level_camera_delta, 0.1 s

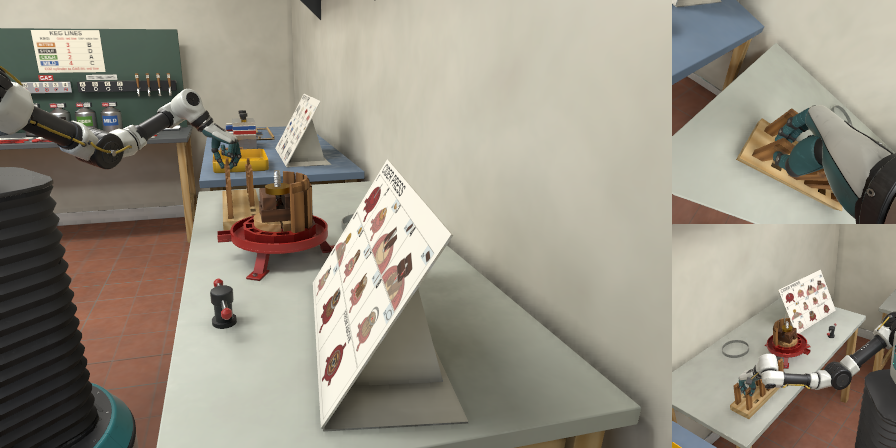R -354 328 1531, 0 100 0, 98 1 21, 10, tips 15 33 124, 24 58 125, 6 58 125, -10 40 59, -21 40 54. Base. Camera 454, 0 33 94, 100 0 0

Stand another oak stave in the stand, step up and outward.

R499475500501499499490t501512496i499494498m499494497r500501498l500500499 B500500500
